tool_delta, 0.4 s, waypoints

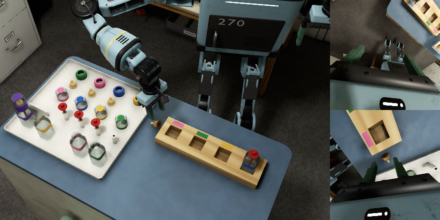R -26 1143 829, 14 99 -10, -66 2 -75, 46. L 478 822 862, 0 100 0, -99 0 12, 110. Base. Camera 2019, 0 81 59, 100 0 0

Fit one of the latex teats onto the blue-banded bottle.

R475504540506523468500 L500500500 B500500500
